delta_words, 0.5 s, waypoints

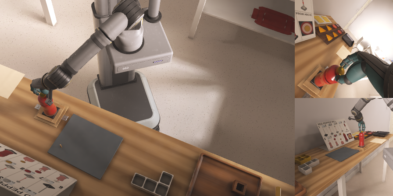R -323 1091 574, 0 100 0, -91 0 41, 30, tips 13 18 105, 20 60 106, 6 61 106. Base. Camera 1265, 7 88 46, 100 -8 0

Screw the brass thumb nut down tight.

R right 1 down 1 near 1 ccw 57 open 1t500500500i500500500m500500500 B500500500
